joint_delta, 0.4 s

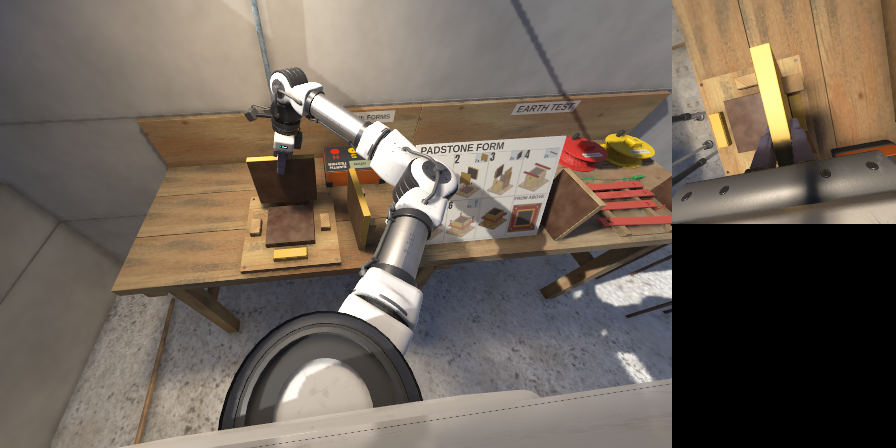R joints 40 87 -78 87 -83 91 -41, 807 85 191, -1 26 -97, 100 -2 -1, 18. Torso joints 664. Base. Camera 244 -8 647, 60 -7 -80, -11 -99 0

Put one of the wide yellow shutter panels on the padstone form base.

R509481482512481480497482 B500500500
